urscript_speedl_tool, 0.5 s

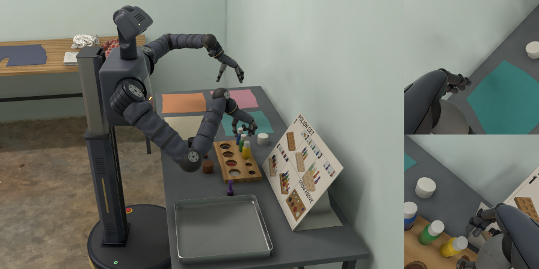R 170 921 1585, 0 100 0, 99 0 16, 44, tips 15 17 124, 24 76 125, 7 76 126, -10 40 66, -21 39 59. L 130 829 1967, -1 100 0, -100 -1 9, 96, tips 15 12 123, 21 -106 124, 4 -106 125, -13 -107 122, -28 -104 102. Base. Camera 1070, -1 50 86, 100 1 0

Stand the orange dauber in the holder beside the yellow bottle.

speedl(in_tool([0.000, 0.000, 0.000, 0.00, 0.00, 0.00]), a=5) # right
rq_move(137) # right
set_thumb([0.000, 0.000, 0.000]) # right
set_index([0.000, 0.000, 0.000]) # right
set_middle([0.000, 0.000, 0.000]) # right
set_ring([0.000, 0.000, 0.000]) # right
set_little([0.000, 0.000, 0.000]) # right
speedl(in_tool([0.000, 0.000, 0.000, 0.00, 0.00, 0.00]), a=5) # left
rq_move(0) # left
set_thumb([0.000, 0.000, 0.000]) # left
set_index([0.000, 0.000, 0.000]) # left
set_middle([0.000, 0.000, 0.000]) # left
set_ring([0.000, 0.000, 0.000]) # left
set_little([0.000, 0.000, 0.000]) # left
set_base([-0.180, 0.000, 0.001])
